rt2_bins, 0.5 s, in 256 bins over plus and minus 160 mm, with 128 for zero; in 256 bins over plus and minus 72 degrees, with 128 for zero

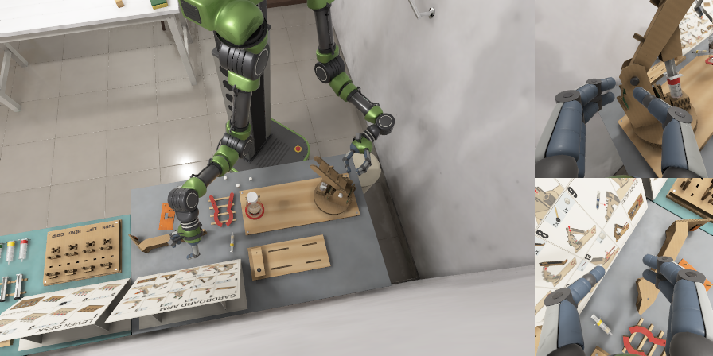R 173 -786 967, -12 -53 -84, -99 16 5, 52, tips 0 -35 145, 12 34 147, -12 34 147. L 536 -156 969, 24 -97 0, -84 -21 -50, 24, tips 0 21 145, 12 -20 146, -12 -20 147. Base. Camera 534 -739 2096, -22 30 -93, 82 57 -1

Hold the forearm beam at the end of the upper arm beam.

0 68 148 85 150 119 79 149 128 128 128 128 128 128 128 128 128 128 128 128 128 128 128 206 128 128 128 128 128 128 128 128 128 128 128 128
